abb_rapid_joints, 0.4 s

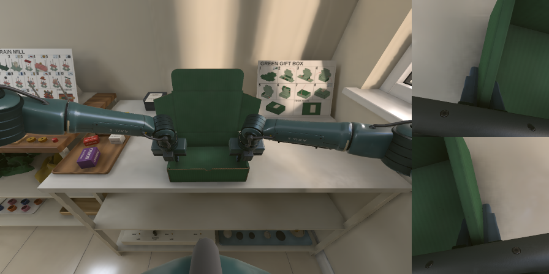R joints 84 33 -100 92 -113 69 65, 545 -137 22, 32 -1 -95, 0 -100 1, 9. L joints 98 26 -120 92 -103 57 73, 544 123 23, 33 1 -94, 1 -100 -1, 9. Torso joints 340. Base. Head 0 39. Camera 113 0 480, 78 0 -63, 0 -100 0
T_ROB_R: MoveAbsJ [84.1,32.9,-99.5,92.4,-113.0,69.5,65.3], vmax, fine, tool0;
T_ROB_R: g_MoveTo 8.9;
T_ROB_L: MoveAbsJ [98.3,26.3,-119.5,92.2,-103.3,57.3,72.9], vmax, fine, tool0;
T_ROB_L: g_MoveTo 8.9;
Set_torso [340.5];
Set_base [0.0,0.0,0.0];
Set_head [0.0,39.0];

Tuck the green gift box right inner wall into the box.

T_ROB_R: MoveAbsJ [83.8,32.7,-100.1,92.9,-115.9,68.8,67.6], vmax, fine, tool0;
T_ROB_R: g_MoveTo 34.7;
T_ROB_L: MoveAbsJ [97.7,25.8,-120.4,92.3,-106.2,56.5,75.2], vmax, fine, tool0;
T_ROB_L: g_MoveTo 35.9;
Set_torso [339.6];
Set_base [0.1,-0.1,0.0];
Set_head [-0.1,39.0];
